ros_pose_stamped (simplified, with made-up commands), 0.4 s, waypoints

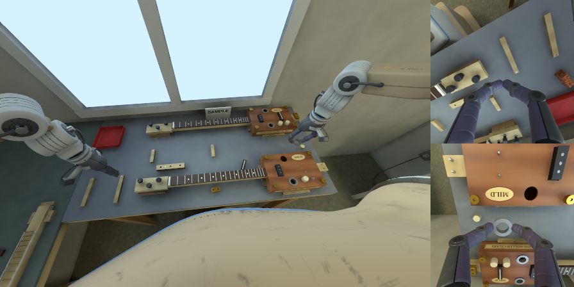R 338 -468 106, 1 -1 -100, 19 98 -1, 31, tips 0 -23 146, 0 24 146. L 368 308 127, 0 0 -100, 52 85 0, 0, tips 0 8 145, 0 -5 146. Base. Head -14 57. Camera 83 -18 644, 52 -13 -84, -25 -97 0
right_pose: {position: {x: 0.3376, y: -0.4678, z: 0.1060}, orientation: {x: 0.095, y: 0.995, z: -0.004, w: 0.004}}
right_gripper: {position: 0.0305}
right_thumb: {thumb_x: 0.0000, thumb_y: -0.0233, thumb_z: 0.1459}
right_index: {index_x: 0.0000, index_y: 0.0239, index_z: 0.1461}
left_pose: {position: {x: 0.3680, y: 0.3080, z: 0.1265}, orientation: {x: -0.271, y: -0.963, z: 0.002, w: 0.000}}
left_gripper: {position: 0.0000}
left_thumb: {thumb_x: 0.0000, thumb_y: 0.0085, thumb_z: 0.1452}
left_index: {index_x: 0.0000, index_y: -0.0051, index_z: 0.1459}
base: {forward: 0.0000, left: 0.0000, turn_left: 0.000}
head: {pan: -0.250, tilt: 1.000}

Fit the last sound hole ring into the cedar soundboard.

right_pose: {position: {x: 0.2974, y: -0.4089, z: 0.1000}, orientation: {x: 0.083, y: 0.997, z: -0.001, w: -0.001}}
right_gripper: {position: 0.0158}
right_thumb: {thumb_x: 0.0000, thumb_y: -0.0159, thumb_z: 0.1439}
right_index: {index_x: 0.0000, index_y: 0.0149, index_z: 0.1434}
left_pose: {position: {x: 0.3683, y: 0.3082, z: 0.1266}, orientation: {x: -0.271, y: -0.963, z: 0.002, w: -0.001}}
left_thumb: {thumb_x: 0.0000, thumb_y: 0.0068, thumb_z: 0.1443}
left_index: {index_x: 0.0000, index_y: -0.0015, index_z: 0.1449}
base: {forward: 0.0000, left: -0.0001, turn_left: 0.000}
head: {pan: -0.249, tilt: 1.000}
